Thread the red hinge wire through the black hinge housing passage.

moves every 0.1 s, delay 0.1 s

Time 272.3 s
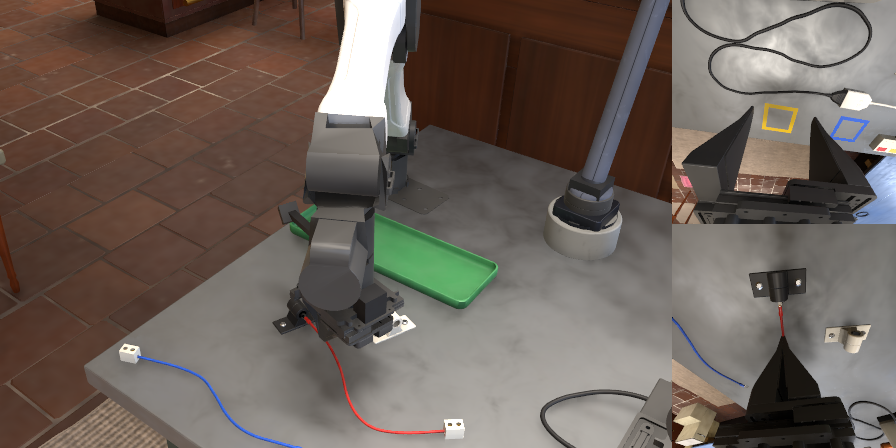C535 R492656415506599508578490562000 L574632344500600501575501434075

R482493515496498502500
R482492517
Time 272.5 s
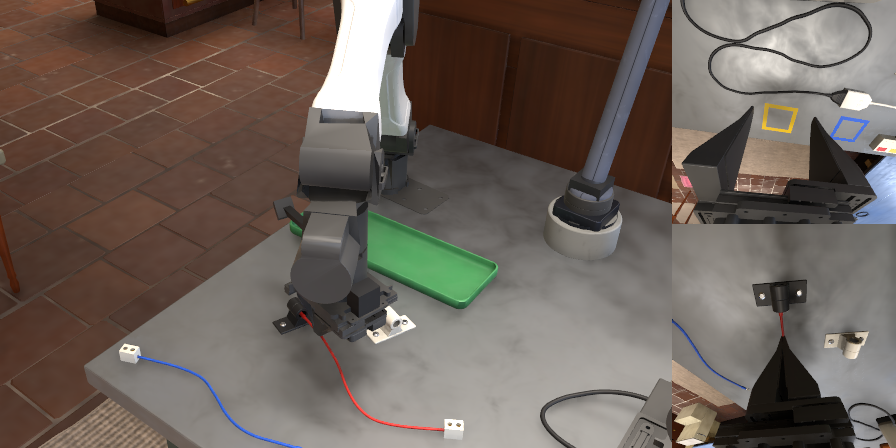C535 R491656418507599508578490562000 L574632344500600501575501434075

R483492517496499503500
R485492517
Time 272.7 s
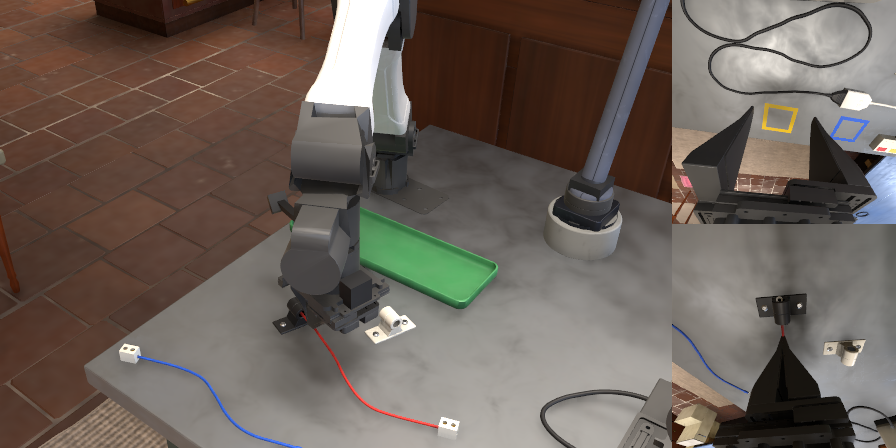C535 R489655421507599508578490562000 L574632344500600501575501434075

R487492515497500502500
R489492510
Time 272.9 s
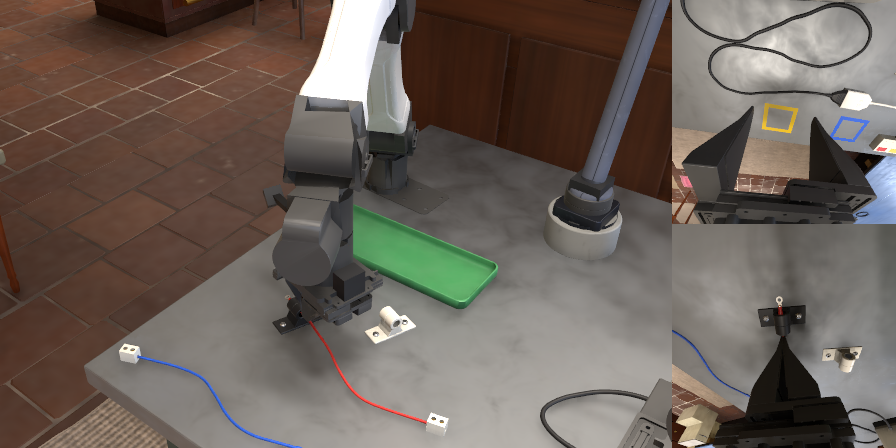C535 R488655423507600507578491562000 L574632344500600501575501434075

hold
hold
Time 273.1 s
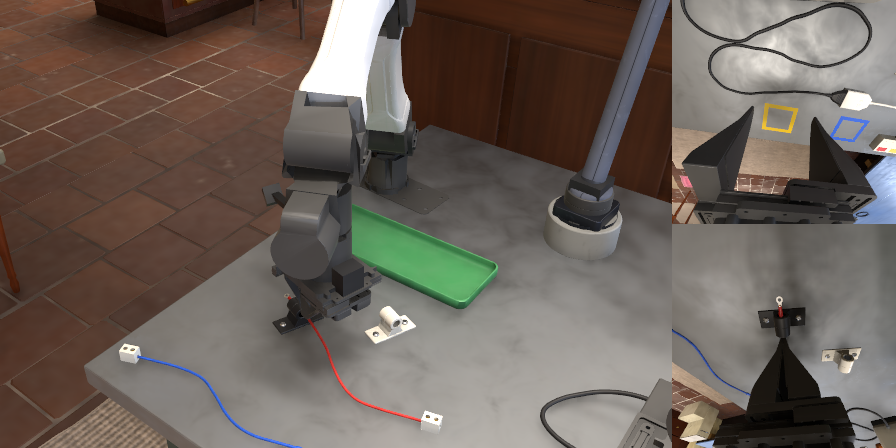C535 R488655423507600506578491562000 L574632344500600501575501434075

hold
R495496503501500503522
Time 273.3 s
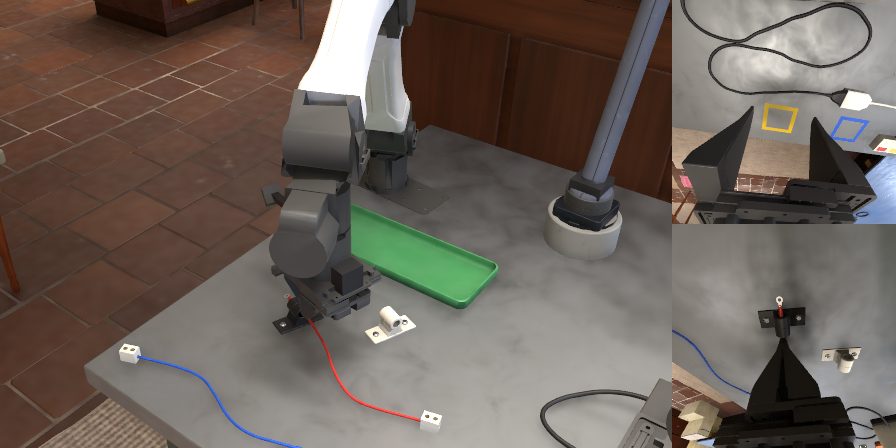C535 R488655423507600505578491562000 L574632344500600501575501434075

R500499499502500503538
R502499500
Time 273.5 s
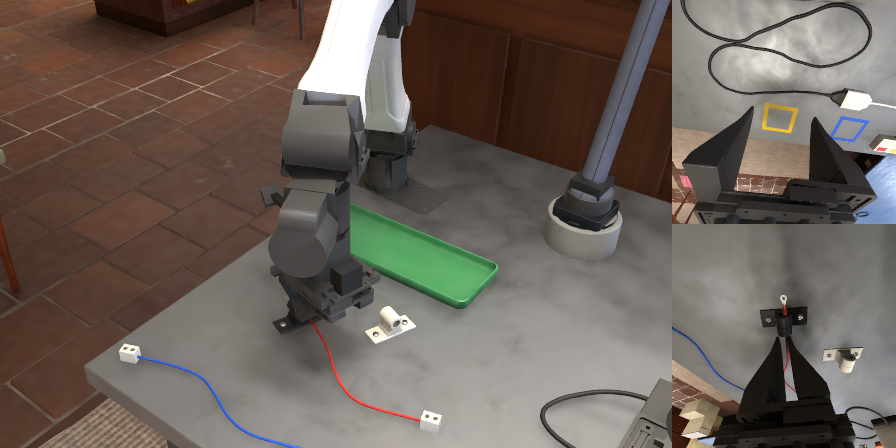C535 R487655423506600504578492562033 L574632344500600501575501434075

hold
R502500501503501501500
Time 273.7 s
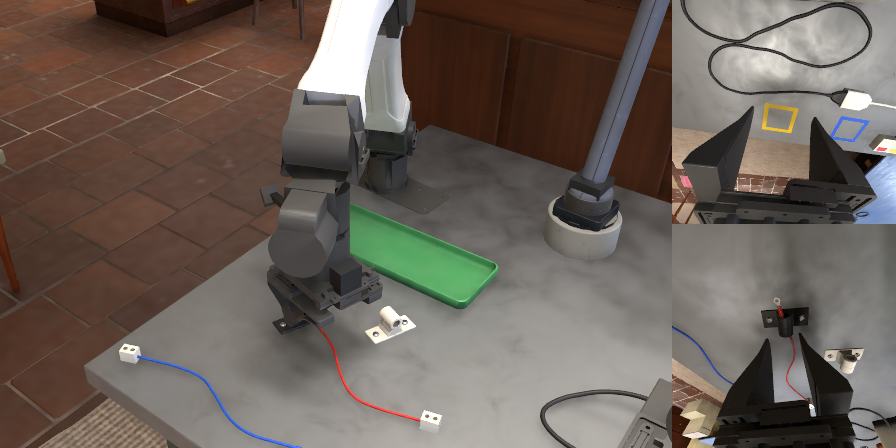C535 R488655423506600505577492563038 L574632344500600501575501434075

R501499499501501500500
R500496495495501497500
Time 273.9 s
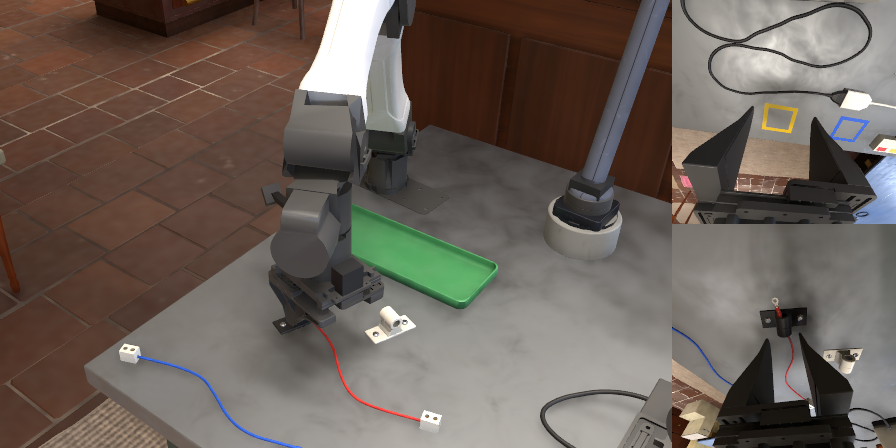C535 R488655423506600506577492563038 L574632344500600501575501434075

R498493493487502493500
R492492500483504490500
R485491510480507490497
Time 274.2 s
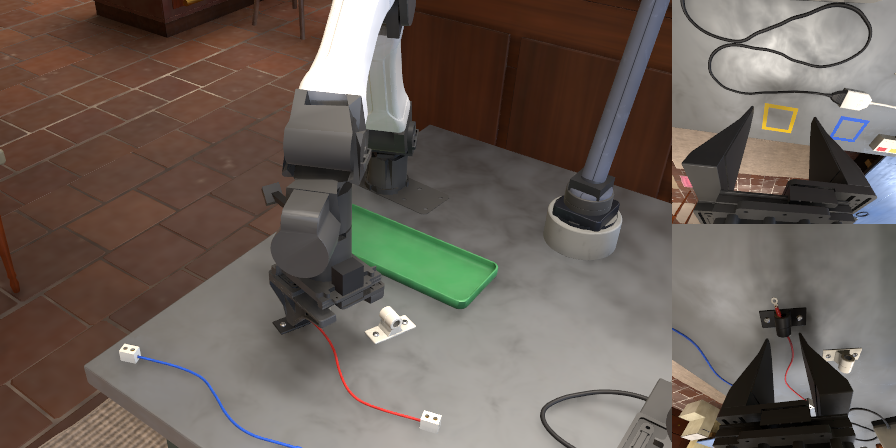C535 R488655423507600505578491562038 L574632344500600501575501434075

R480492519482509491500
R480496521485508493500
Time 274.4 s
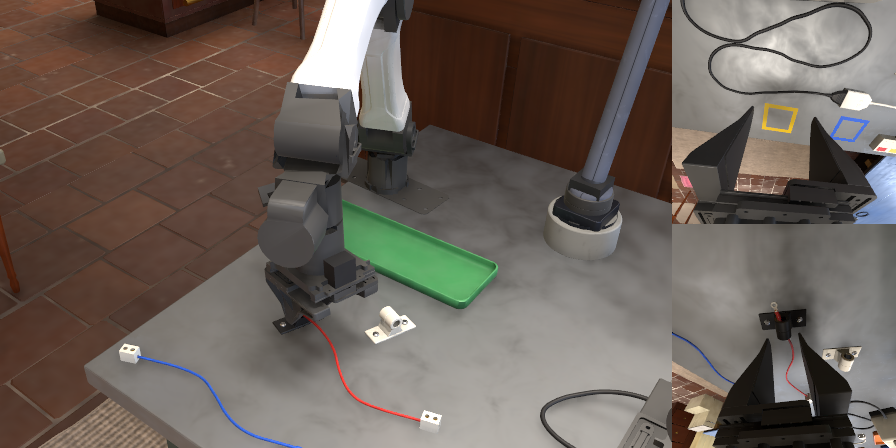C535 R486655426513599496580491559035 L574632344500600501575501434075

R487503517489505495500
R494507512492503496500
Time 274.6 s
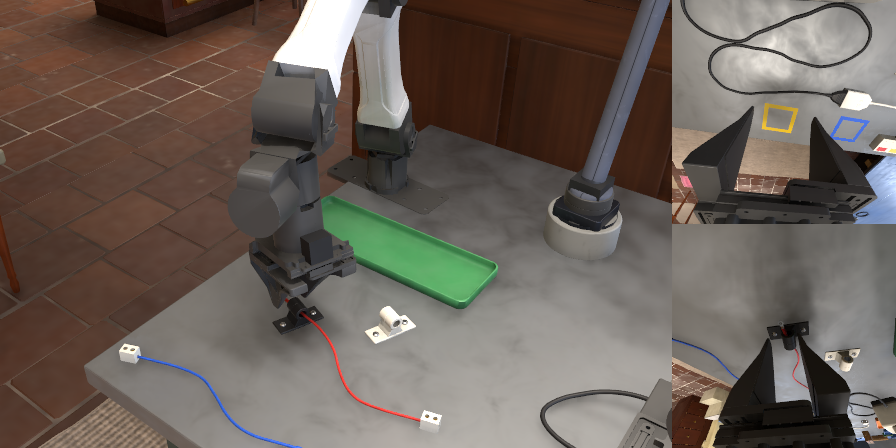C535 R483654430515598490584492554035 L574632344500600501575501434075

hold
R500501499495499499497
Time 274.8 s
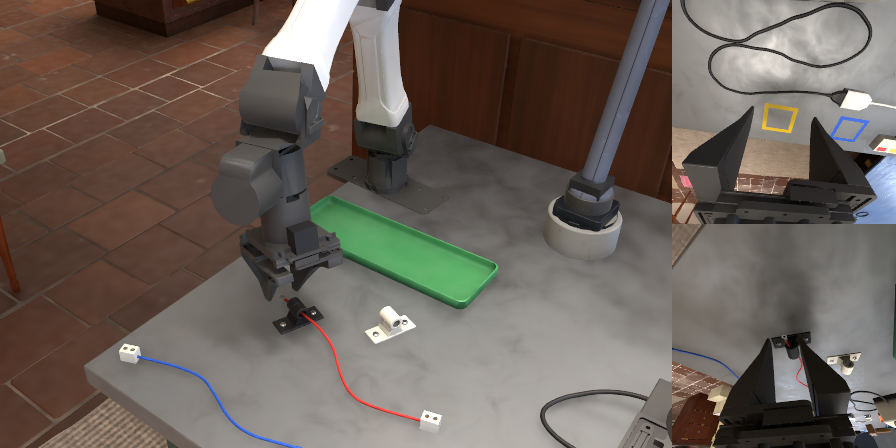C535 R482656433517598489585491552035 L574632344500600501575501434075

R500497495494499500497
hold
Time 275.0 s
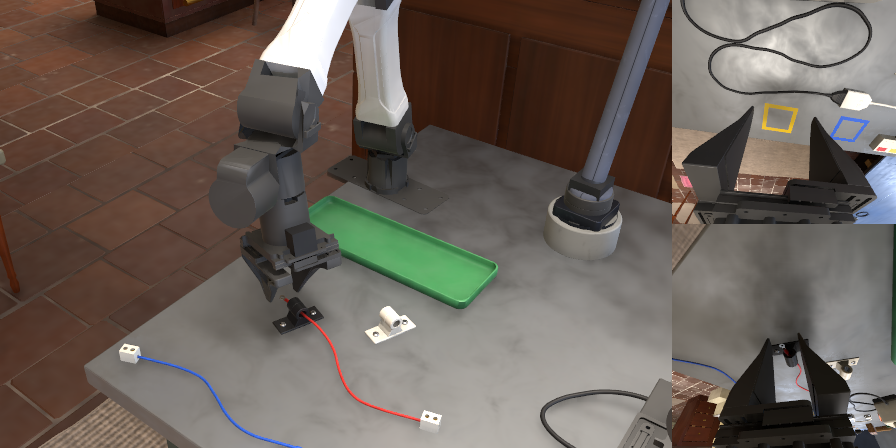C535 R482657434518598489585490552032 L574632344500600501575501434075

R500495495
hold
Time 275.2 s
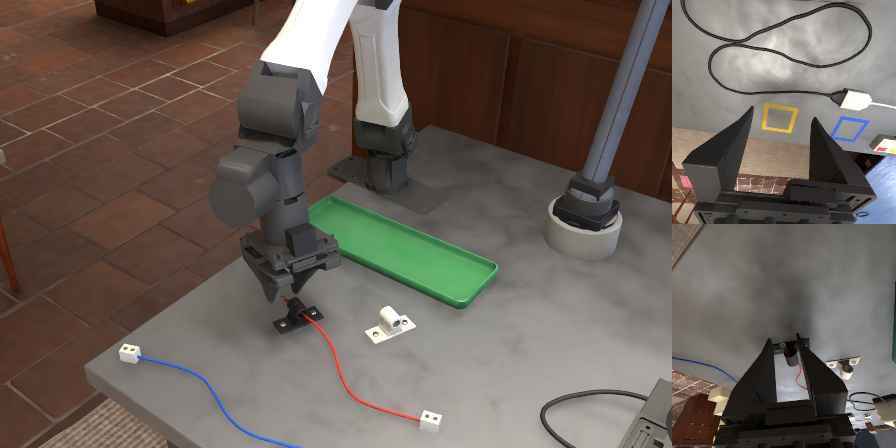C535 R482657433518598488585491552032 L574632344500600501575501434075

hold
R506496495497499500490
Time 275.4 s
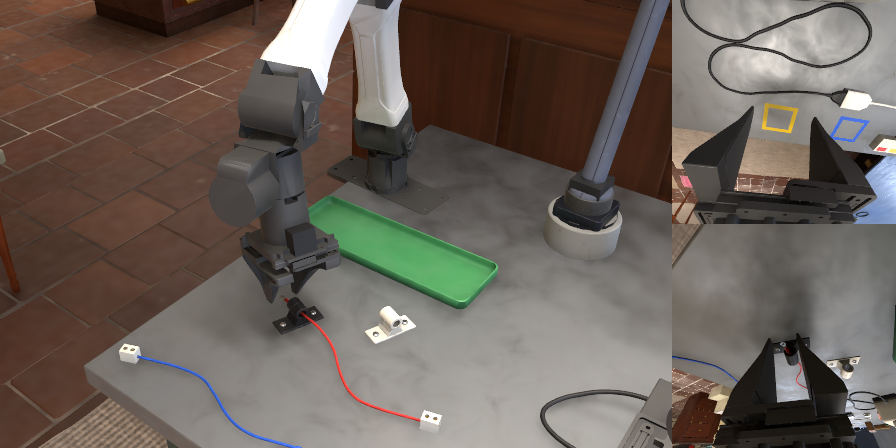C535 R482657433518598487585491552032 L574632344500600501575501434075

R511497494497500500468
R512497494
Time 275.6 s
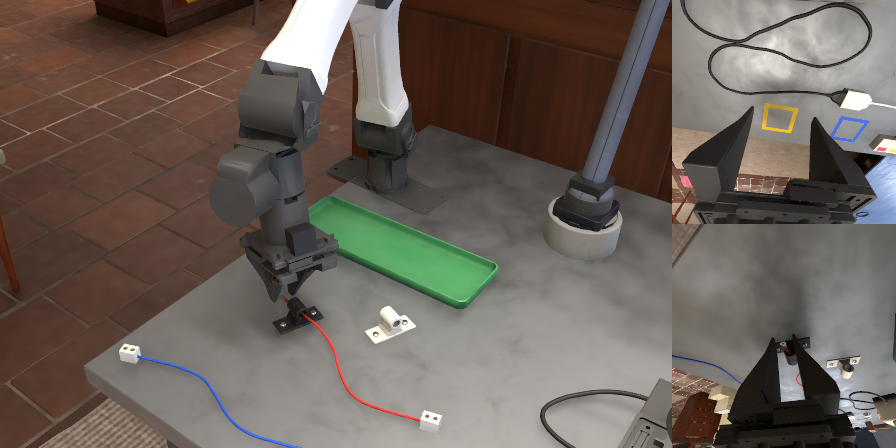C535 R482657433518598487585491552011 L574632344500600501575501434075

hold
hold
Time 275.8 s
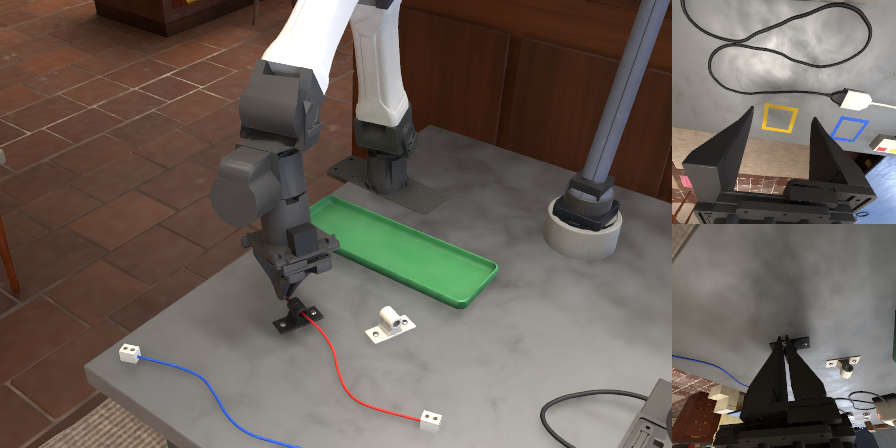C535 R483657433518598487584492553006 L574632344500600501575501434075

R503495498
R497495503496499500500
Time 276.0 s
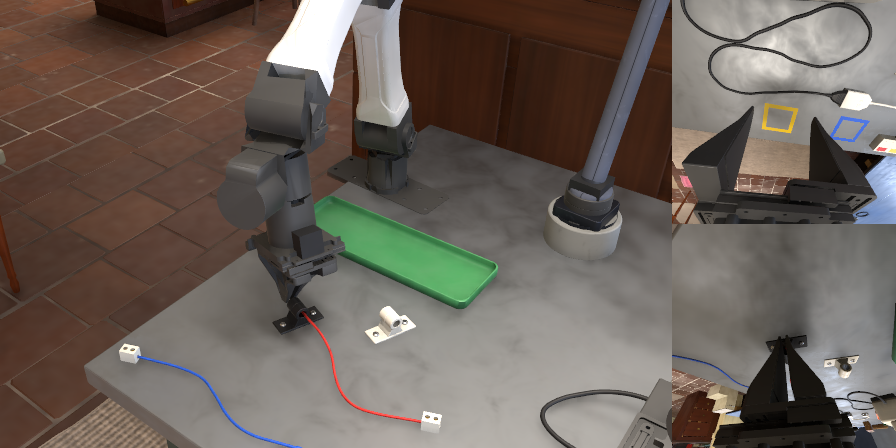C535 R484657432518598487584492553006 L574632344500600501575501434075

R490495509496497500500
R484495518496496500500
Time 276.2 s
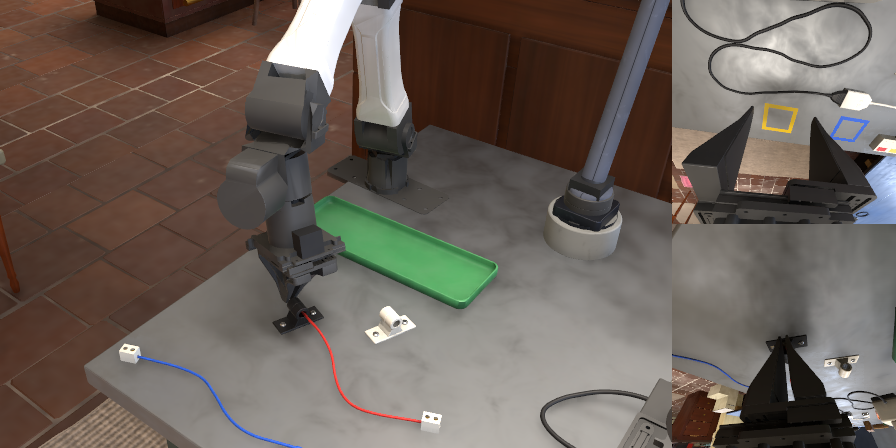C535 R484657432517598487585492553006 L574632344500600501575501434075

R478496526496496501500
R476498533
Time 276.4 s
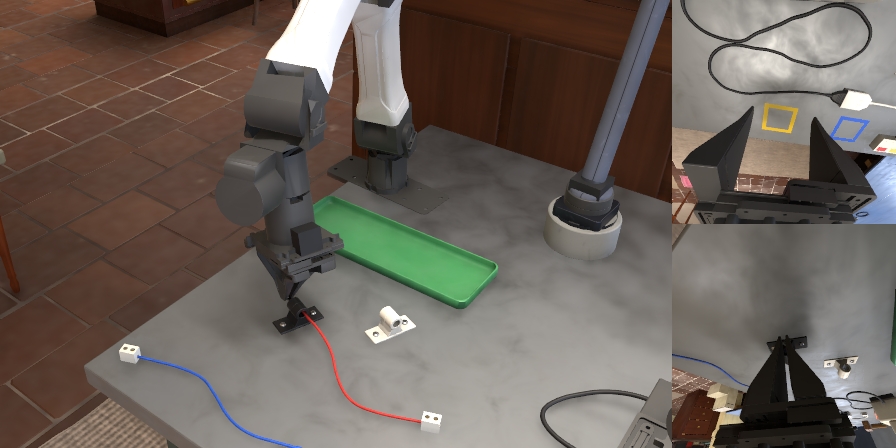C535 R481657434518597486584493553006 L574632344500600501575501434075

R477500536497497501500
R479503536498498500500
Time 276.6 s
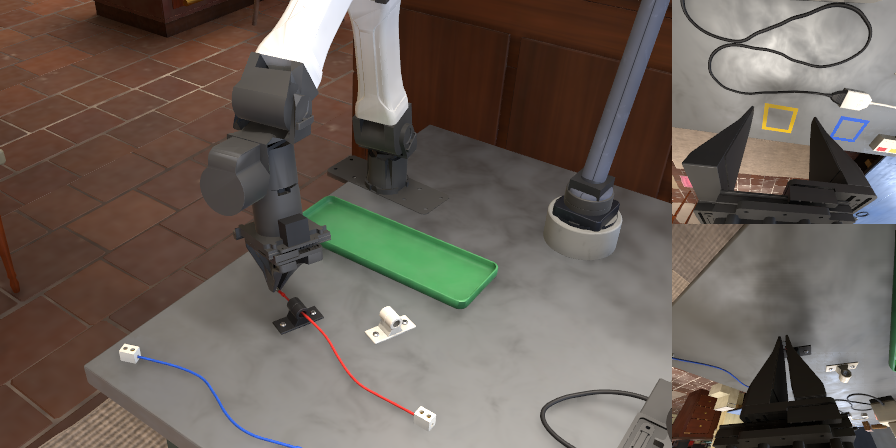C535 R478657440517597486585493553006 L574632344500600501575501434075

R483504533498499500500
R488504524
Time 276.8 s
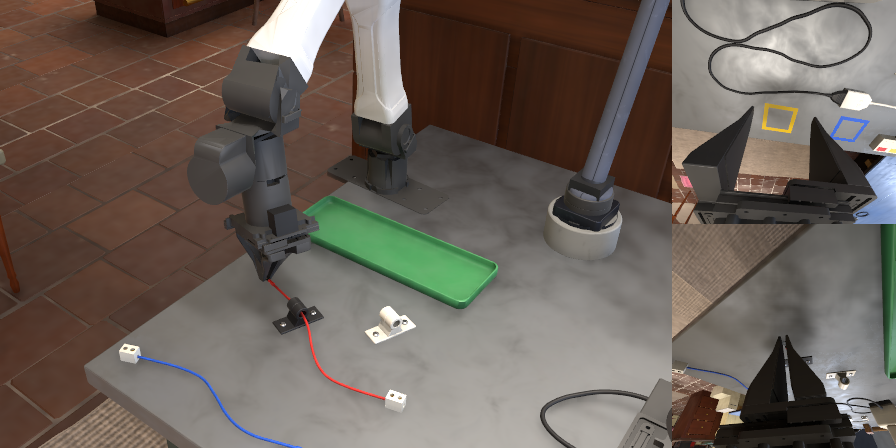C535 R475658445517598486585493552006 L574632344500600501575501434075

hold
hold
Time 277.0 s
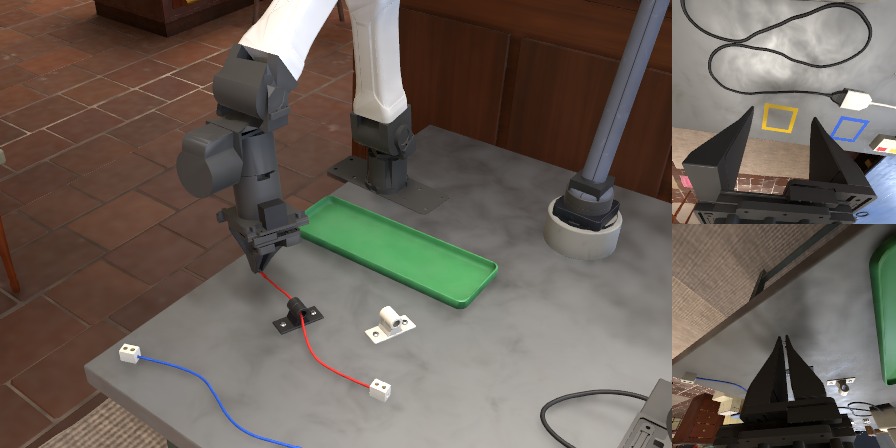C535 R473659450518598487585491551006 L574632344500600501575501434075

hold
hold
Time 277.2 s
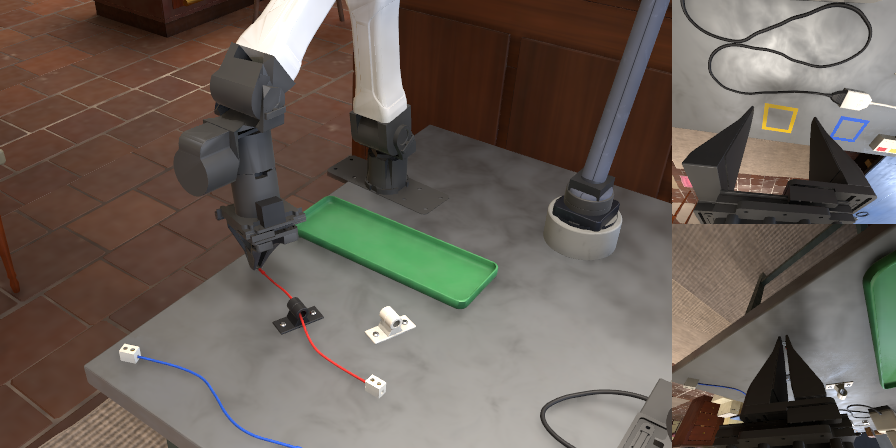C535 R473660451518597487585491552006 L574632344500600501575501434075

hold
R500497498497499501517
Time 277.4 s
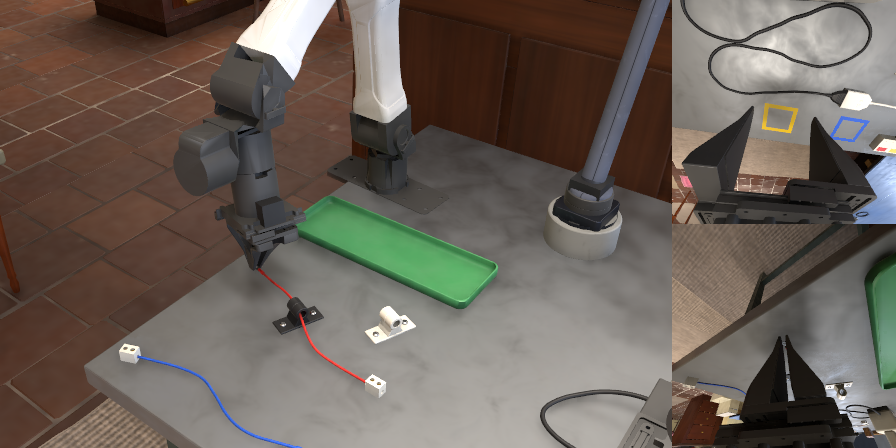C535 R473660451518597487585492553006 L574632344500600501575501434075

hold
hold
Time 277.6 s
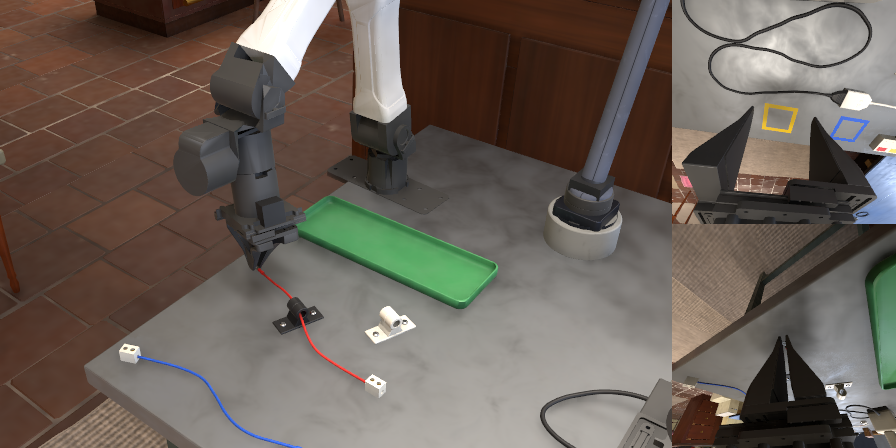C535 R473660451518597487585492553008 L574632344500600501575501434075

hold
R500494500498500501517
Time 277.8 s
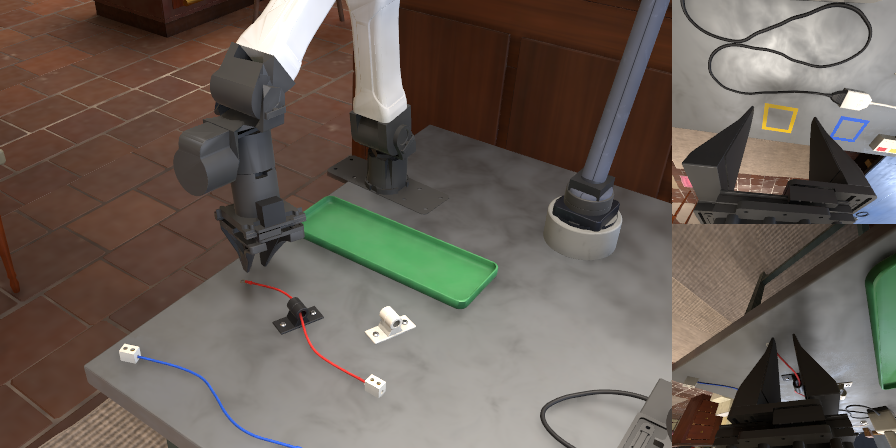C535 R473660451518597487585492553023 L574632344500600501575501434075

R502479509506501502500
R504461519514502504519
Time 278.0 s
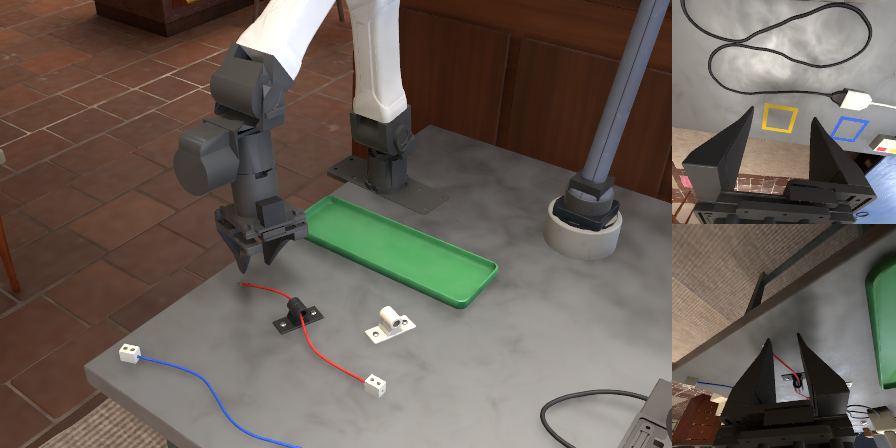C535 R473660451518598487585492553040 L574632344500600501575501434075

R504448522521502506500
R502440516523501509516
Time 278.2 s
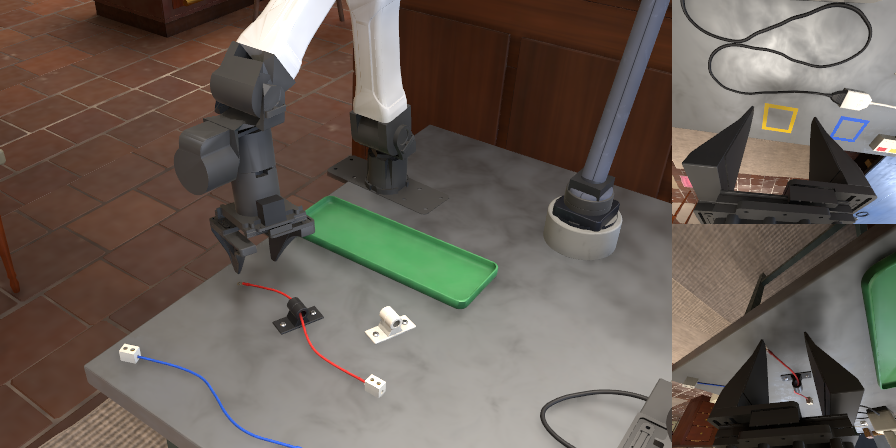C535 R473657452518598491585489552059 L574632344500600501575501434075

R500440504519499511500
R500447496514499511500
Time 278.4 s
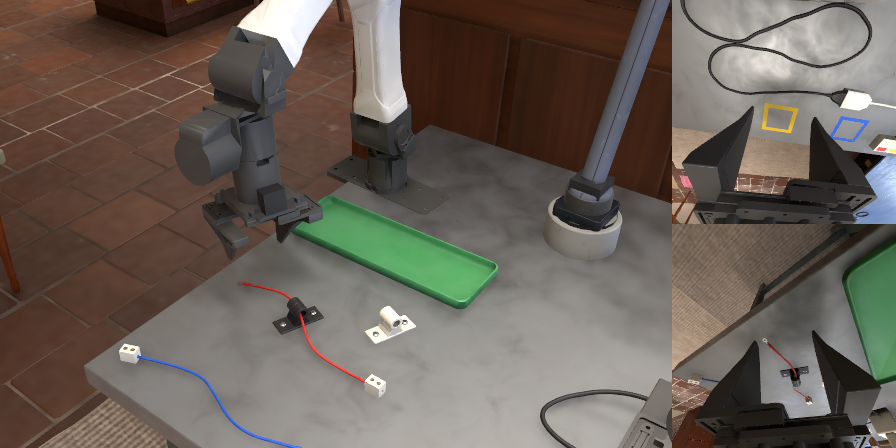C535 R473649452513599499585490552075 L574632344500600501575501434075

R500461497511499508500
hold
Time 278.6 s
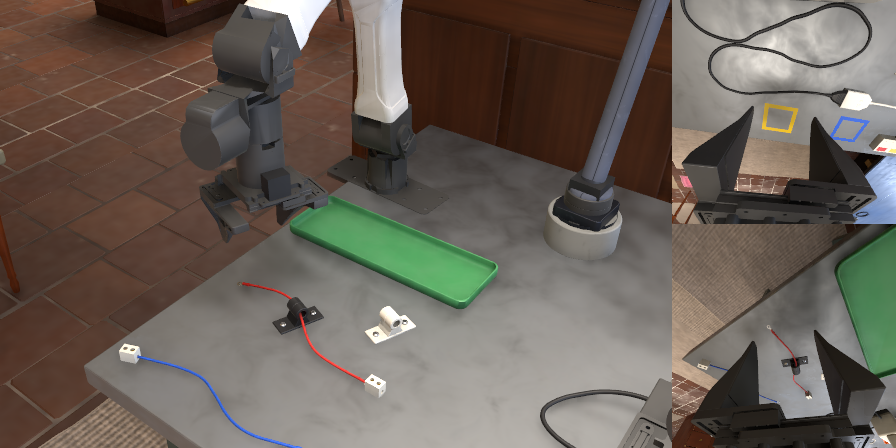C535 R472643451509600502584491553075 L574632344500600501575501434075

hold
hold
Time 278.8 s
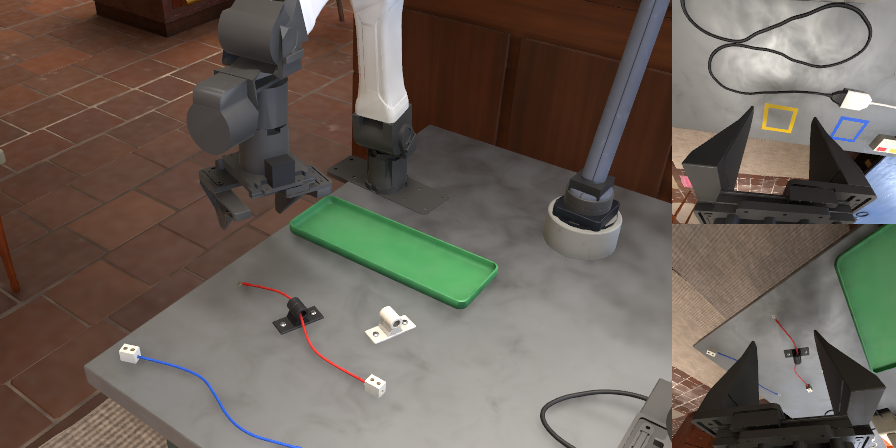C535 R472637449504600504584494554075 L574632344500600501575501434075

hold
R500500503
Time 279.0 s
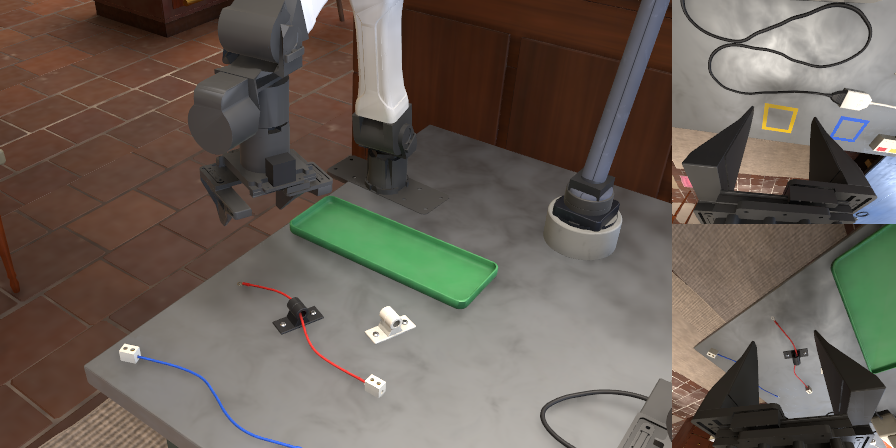C535 R473637450505600507584492553075 L574632344500600501575501434075

hold
hold
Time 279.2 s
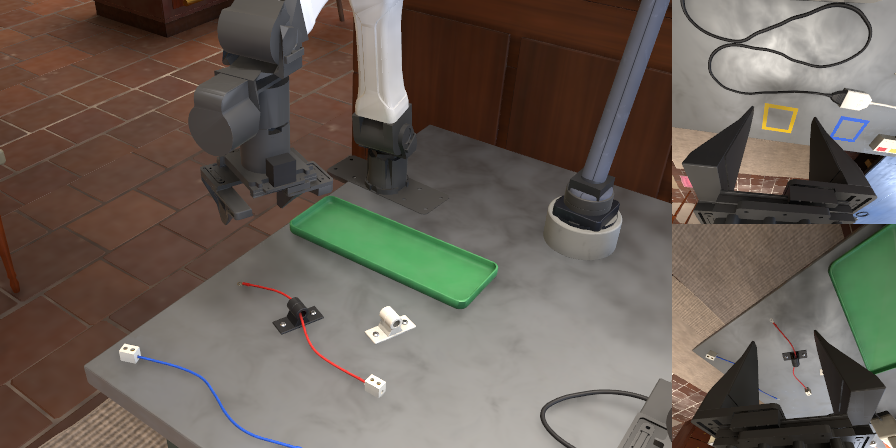C535 R473637451505600508584492553075 L574632344500600501575501434075

hold
hold
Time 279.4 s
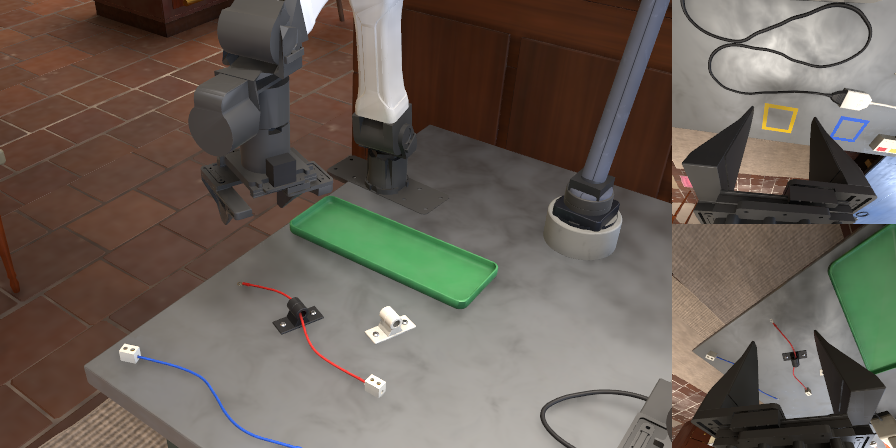C535 R473637451505600508584491553075 L574632344500600501575501434075

hold
hold
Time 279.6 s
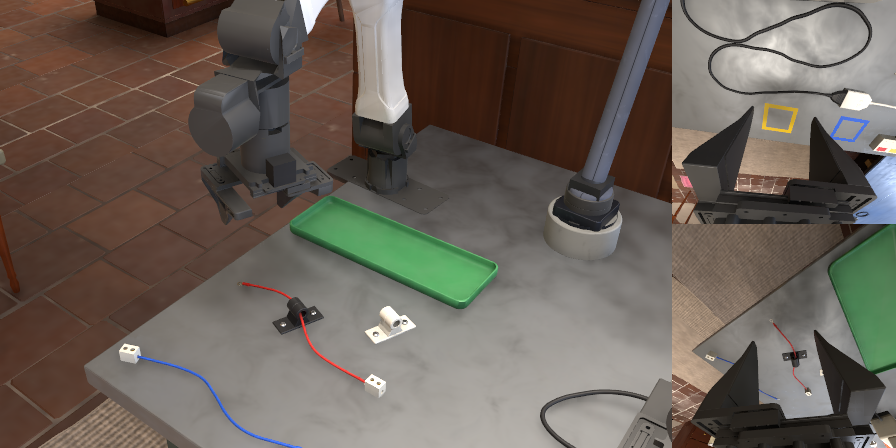C535 R473637451505600508584491553075 L574632344500600501575501434075

hold
hold
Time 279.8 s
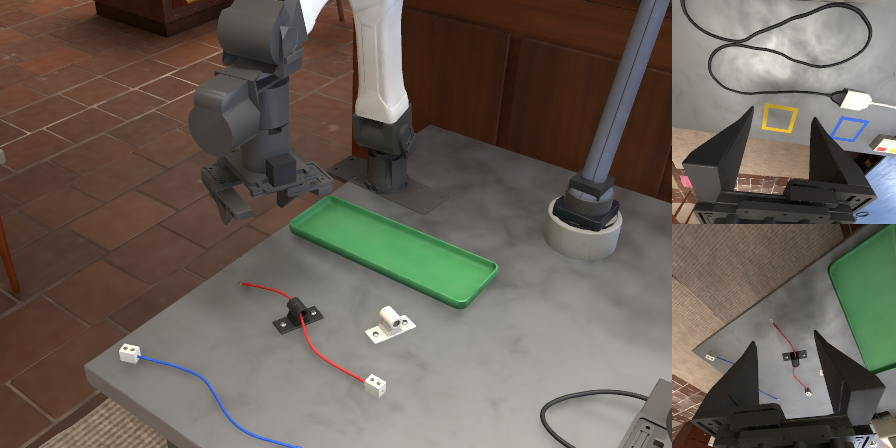C535 R473637451505600508584491553075 L574632344500600501575501434075

done
